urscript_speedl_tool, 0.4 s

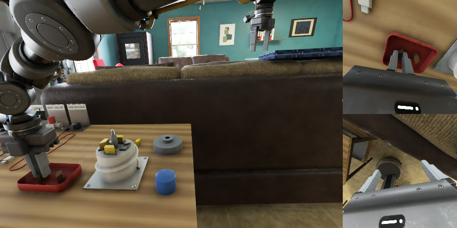R 400 -5 825, 0 100 0, 77 0 64, 110. L -364 282 379, 0 100 0, 100 0 -1, 13. Camera 311, -2 33 94, 100 5 0

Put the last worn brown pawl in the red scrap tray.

speedl(in_tool([0.000, 0.000, 0.000, 0.00, 0.00, 0.00]), a=5) # right
rq_move(0) # right
speedl(in_tool([0.000, 0.001, 0.001, 0.00, 0.00, 0.00]), a=5) # left
rq_move(191) # left
